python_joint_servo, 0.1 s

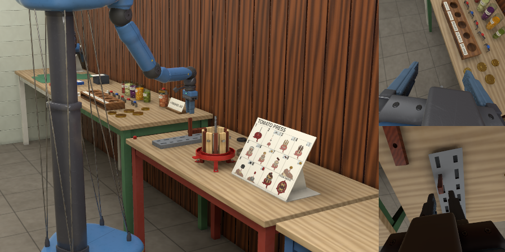R joints 5 30 57 0 -87 20, 605 -263 934, 0 -1 -100, -42 -91 1, 28. L joints 38 8 129 0 -95 0, 461 512 1195, 53 41 -74, 62 -79 0, 94. Torso joints 845. Base. Camera -2069 -2100 1673, 80 55 -25, 57 -82 0
right.servo_j([0.089, 0.520, 0.992, -0.005, -1.514, 0.349])
right.gripper.move(0.028)
left.servo_j([0.661, 0.142, 2.244, -0.003, -1.654, -0.001])
left.gripper.move(0.094)
torso.move(0.845)
base.move(0.000, 0.000, 0.000)

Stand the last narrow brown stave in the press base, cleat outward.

right.servo_j([0.085, 0.529, 0.968, 0.000, -1.494, 0.353])
left.servo_j([0.662, 0.142, 2.245, -0.002, -1.654, -0.001])
